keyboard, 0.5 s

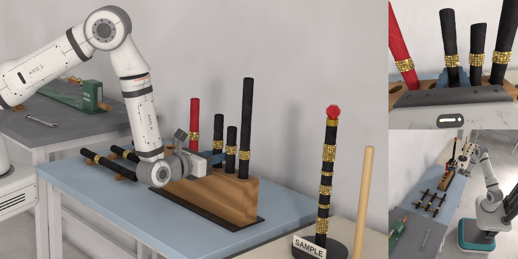R 84 558 1598, 76 0 65, 65 0 -76, 24. Camera 720, 1 29 96, 100 -3 0

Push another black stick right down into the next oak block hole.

> f2 z13
